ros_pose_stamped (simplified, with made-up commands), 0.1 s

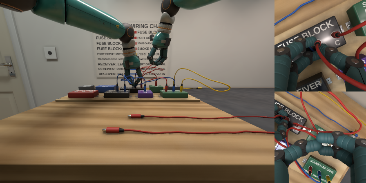R 697 -95 157, 40 14 -91, 55 -82 12, 0, tips 0 -6 129, 12 3 130, -12 4 130. L 688 11 58, 30 -15 -94, -48 -88 -1, 0, tips 0 4 144, 12 -14 148, -12 -1 143. Base. Head 0 13. Camera 191 0 125, 98 0 -22, 0 -100 0
right_pose: {position: {x: 0.6972, y: -0.0955, z: 0.1566}, orientation: {x: -0.930, y: -0.297, z: -0.215, w: 0.004}}
right_gripper: {position: 0.0000}
right_thumb: {thumb_x: 0.0000, thumb_y: -0.0065, thumb_z: 0.1291}
right_index: {index_x: 0.0115, index_y: 0.0027, index_z: 0.1299}
right_middle: {middle_x: -0.0115, middle_y: 0.0037, middle_z: 0.1303}
left_pose: {position: {x: 0.6880, y: 0.0115, z: 0.0578}, orientation: {x: 0.954, y: -0.244, z: 0.167, w: 0.037}}
left_gripper: {position: 0.0000}
left_thumb: {thumb_x: 0.0000, thumb_y: 0.0040, thumb_z: 0.1438}
left_index: {index_x: 0.0115, index_y: -0.0139, index_z: 0.1479}
left_middle: {middle_x: -0.0115, middle_y: -0.0006, middle_z: 0.1431}
base: {forward: 0.0000, left: 0.0000, turn_left: 0.000}
head: {pan: 0.000, tilt: 0.219}

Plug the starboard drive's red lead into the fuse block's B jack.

right_pose: {position: {x: 0.6969, y: -0.0955, z: 0.1562}, orientation: {x: -0.931, y: -0.296, z: -0.215, w: 0.005}}
right_thumb: {thumb_x: 0.0000, thumb_y: -0.0025, thumb_z: 0.1264}
right_index: {index_x: 0.0115, index_y: 0.0006, index_z: 0.1285}
right_middle: {middle_x: -0.0115, middle_y: 0.0005, middle_z: 0.1285}
left_pose: {position: {x: 0.6869, y: 0.0114, z: 0.0588}, orientation: {x: 0.954, y: -0.244, z: 0.168, w: 0.038}}
left_thumb: {thumb_x: 0.0000, thumb_y: 0.0140, thumb_z: 0.1448}
left_index: {index_x: 0.0115, index_y: -0.0149, index_z: 0.1459}
left_middle: {middle_x: -0.0115, middle_y: -0.0146, middle_z: 0.1461}
base: {forward: -0.0001, left: 0.0001, turn_left: 0.000}
